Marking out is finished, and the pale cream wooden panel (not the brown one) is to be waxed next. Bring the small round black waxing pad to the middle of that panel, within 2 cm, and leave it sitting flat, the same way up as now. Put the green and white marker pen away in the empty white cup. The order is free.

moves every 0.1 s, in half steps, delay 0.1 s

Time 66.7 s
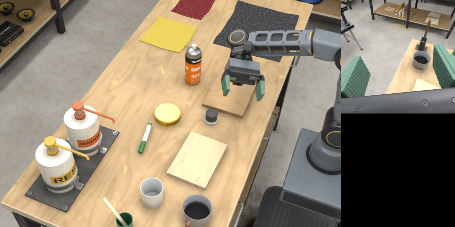C548 R554740483495518402402479501094e633714500

hold
R499506504504502497500
R496516513509506495500
R489530524515512492500
R485542534520516487484
R483548541526518484500
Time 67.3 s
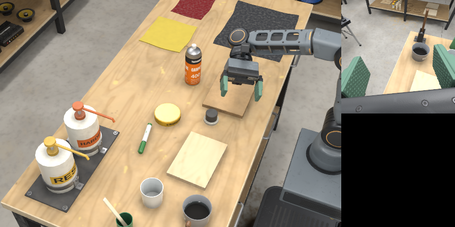C548 R553745487491525404402483505094e633714500

R483550541526520482500
R483550541526522482500
R484550543526522482500
R484548543526524482500
R484548543524524483500
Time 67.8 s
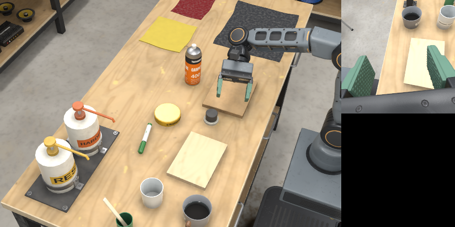C548 R549758498480549415402496521078e632714502

R484548543524524485500
R484548543524524485500
R486548542524524483500
R486548542524526483500
R484548545524526483500
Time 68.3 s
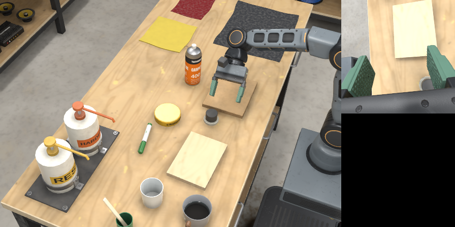C548 R545770509472568433409504541078e631715503

R486550542524526485500
R486550542522526485500
R488550542522526485500
R488550542522526485500
R487552540522526485500
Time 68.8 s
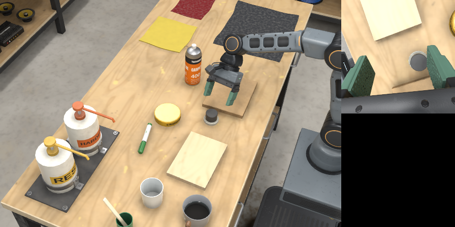C548 R541783520470584455422506562078e628715504

R487552538522526487500
R489552536522526487500
R492542531519522489500
R495532521515516492500
R498518512509508495500
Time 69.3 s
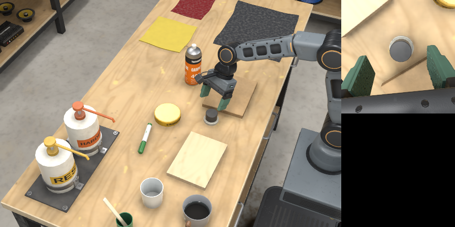C548 R538796530473594478438501579078e622717506

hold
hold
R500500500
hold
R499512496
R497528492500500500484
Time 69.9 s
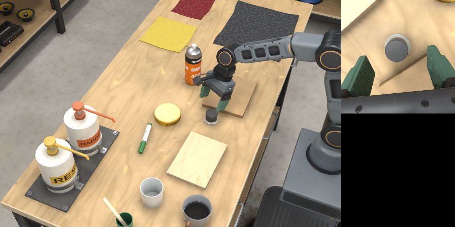C548 R538798530474595480439500579078e621717506

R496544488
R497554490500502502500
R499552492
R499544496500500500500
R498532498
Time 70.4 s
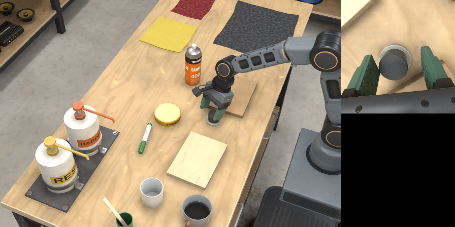C548 R537810528474594480440500580062e617719508

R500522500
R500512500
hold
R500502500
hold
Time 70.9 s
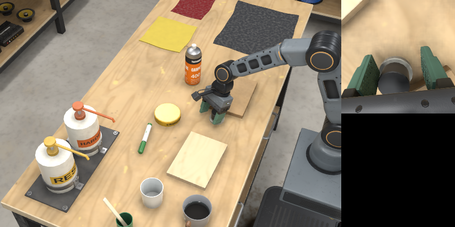C548 R537813528474594480440500580062e615720508

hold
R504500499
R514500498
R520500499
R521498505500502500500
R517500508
